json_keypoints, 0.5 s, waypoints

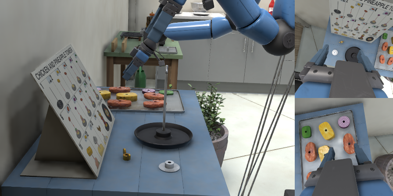R 632 -280 89, 59 4 -81, 8 -100 0, 64. L 503 325 349, 47 5 -88, 10 -99 0, 94. Base. Camera 467 1284 474, 4 -95 -30, -100 -6 3
{"right": {"points": [561.4, -285.8, 186.4, 628.4, -238.6, 89.2, 635.2, -322.3, 89.5]}, "left": {"points": [447.1, 319.3, 454.7, 508.7, 268.1, 348.8, 497.3, 381.5, 348.6]}, "base": [0.0, 0.0, 0.000]}

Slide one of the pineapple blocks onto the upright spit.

{"right": {"points": [561.2, -285.6, 186.4, 628.1, -238.6, 89.0, 634.9, -322.3, 89.5]}, "left": {"points": [448.2, 319.7, 454.7, 509.6, 268.4, 348.6, 498.2, 381.8, 348.5]}, "base": [-13.1, -7.7, 0.043]}
